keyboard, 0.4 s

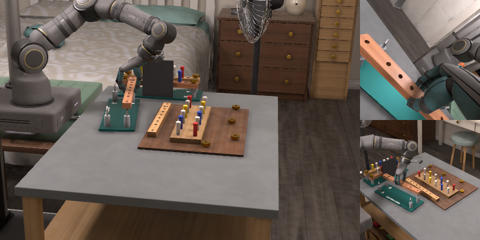R -151 570 1850, -2 100 3, -100 -2 0, 22, tips 13 21 104, 18 55 105, 3 56 105. Base. Camera 662, 1 34 94, 100 -2 0

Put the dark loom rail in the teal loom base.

> f3 x15
